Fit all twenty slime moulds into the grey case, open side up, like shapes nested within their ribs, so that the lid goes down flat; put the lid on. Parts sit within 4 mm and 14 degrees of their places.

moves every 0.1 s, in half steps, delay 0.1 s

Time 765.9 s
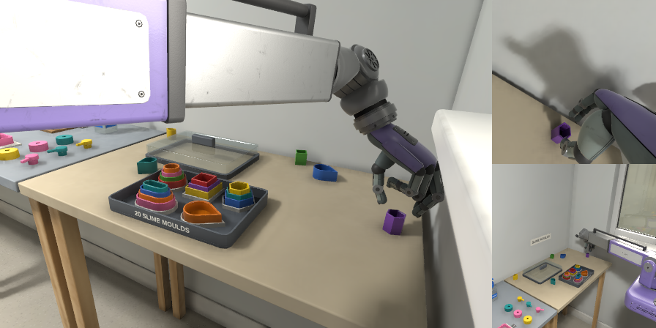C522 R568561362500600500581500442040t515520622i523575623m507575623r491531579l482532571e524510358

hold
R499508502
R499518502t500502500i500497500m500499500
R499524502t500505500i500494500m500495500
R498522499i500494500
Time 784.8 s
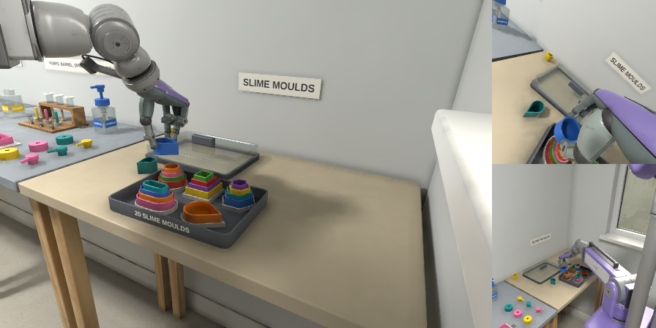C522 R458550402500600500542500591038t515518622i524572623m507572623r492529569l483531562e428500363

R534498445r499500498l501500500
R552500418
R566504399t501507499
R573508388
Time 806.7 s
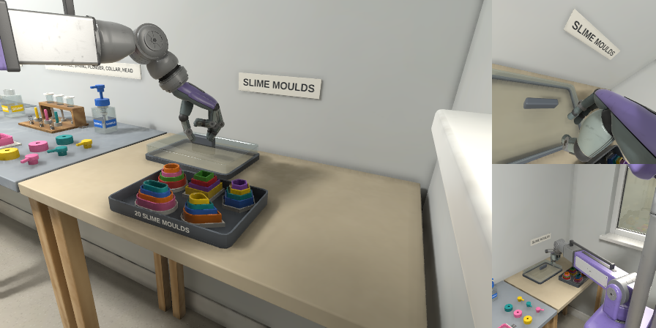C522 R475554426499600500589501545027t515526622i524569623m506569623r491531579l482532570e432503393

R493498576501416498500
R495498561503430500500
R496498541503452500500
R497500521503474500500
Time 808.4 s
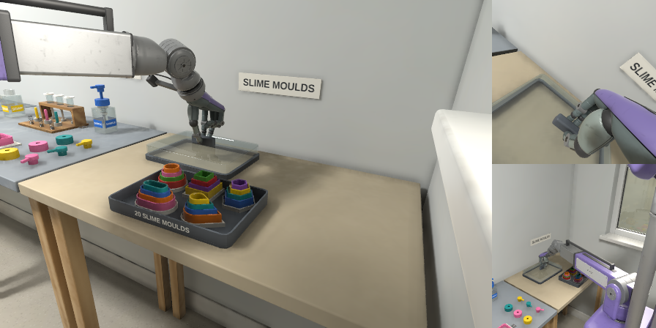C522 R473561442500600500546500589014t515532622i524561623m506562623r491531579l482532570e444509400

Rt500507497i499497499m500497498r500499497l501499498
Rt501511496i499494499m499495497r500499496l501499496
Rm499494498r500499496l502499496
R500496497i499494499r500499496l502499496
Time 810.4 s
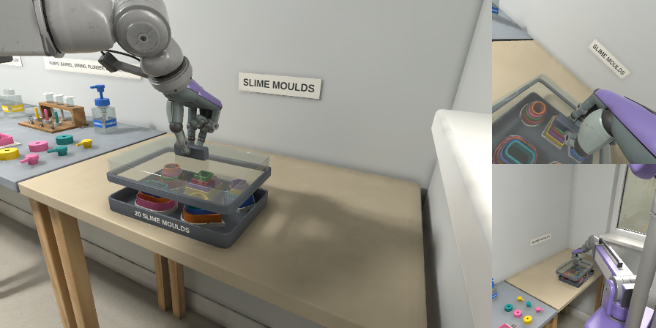C522 R476548380500600501542499591012t515534622i523560622m506561623r492528565l484531556e444499346

R500512494
R498502499
hold
hold
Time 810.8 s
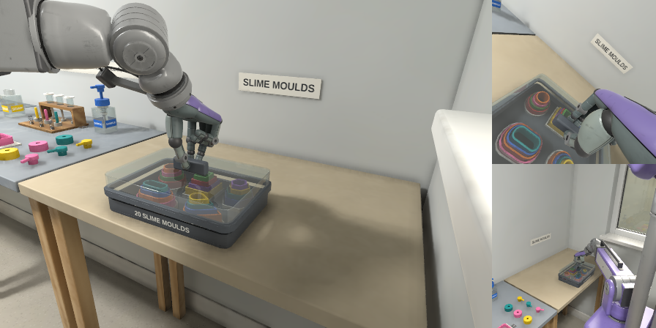C522 R477552378500600500542499591012t515534622i523560622m506561623r492528565l484531556e444502344

R499502502
R497506503
R499508502
R497508500
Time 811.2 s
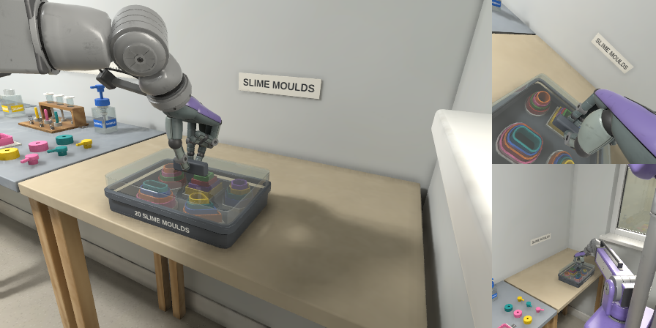C522 R477553378500600500542500591012t515534622i523560622m506561623r492528565l484531556e444503344

R498508499
R498508499
R500506500
R500504500
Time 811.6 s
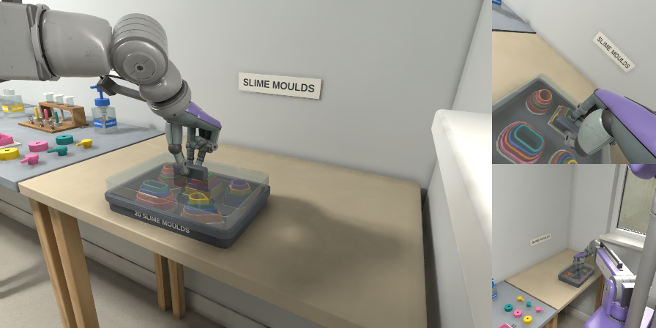C522 R476556378500600500542500591012t515534622i523560622m506561623r492528565l484531556e444504344

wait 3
R498498499t500505498i500498499m500497499
Rt500501500i500501500m500501500r500500499
Rt500499500r500500499
Ri500501500m500501500r499500500
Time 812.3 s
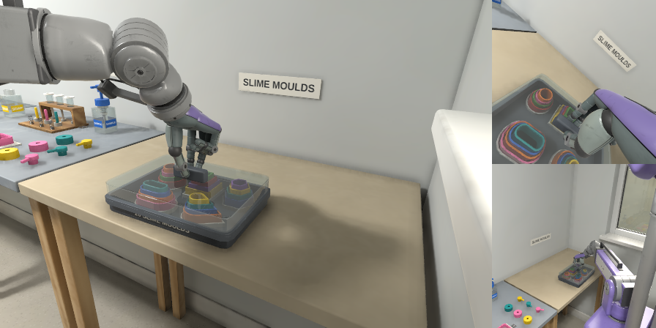C522 R476556378500600500542500591014t515532622i524562623m506562623r492528565l484531556e444505344

Rt500499500i500501500m500501500r499500500
Rt500501500i500499500m500499500r500500499
R500492500t500497500i500503500m500503500r500500499
R500484500t500494500i500507500m500507500r500500503l500500502
R500472497t500491500i500511500m500510500r500500505l499500508
R498460493t500491500i500511500m500510500r500502508l500499508
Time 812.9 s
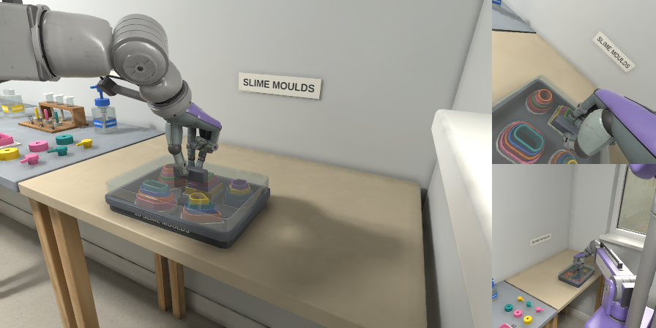C522 R477555378500600500542500591021t515529622i524565623m506565623r492528566l484531556e444504344

R497446482i500506500r500502506l499501507
R496436468i500503500r500501503l500500503
R495434454r500501503l500500502
R495440448r500501503l500501502
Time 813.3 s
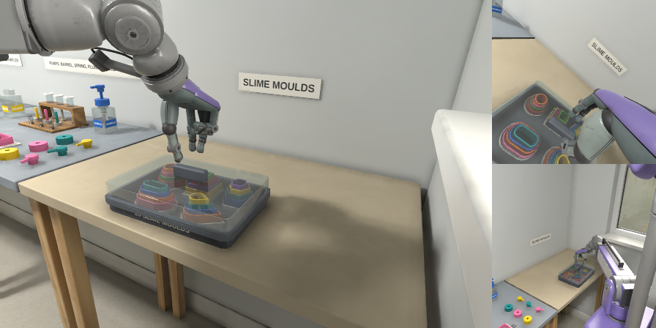C522 R476545374501600500542500591039t515521622i524575623m506575623r492530574l482531565e443496341

R496454449r500501503l500501505
R495468456
R497482473
hold
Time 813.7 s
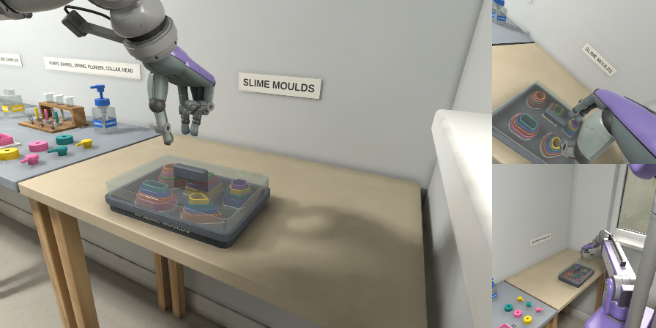C522 R475534364501600500542499591040t515520622i524575623m506575623r492531578l482532569e442488333

hold
hold
hold
hold
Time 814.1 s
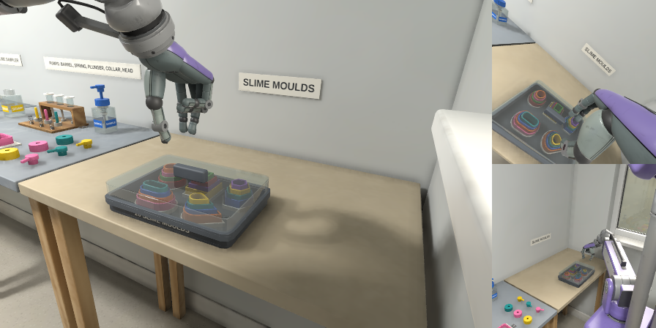C522 R475534363500600500542500591040t515520622i524575623m506575623r492531578l482532570e442487332

hold
hold
hold
hold
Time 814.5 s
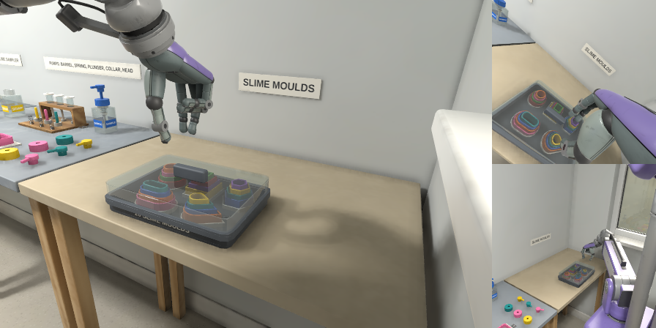C522 R475534363500600500542500591040t515520622i524575623m506575623r492531578l482532570e442487332

hold
hold
hold
hold
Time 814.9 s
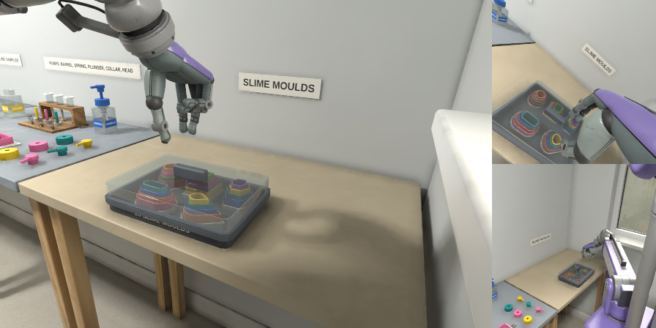C522 R475534363500600500542500591040t515520622i524575623m506575623r492531578l482532570e442487332

done
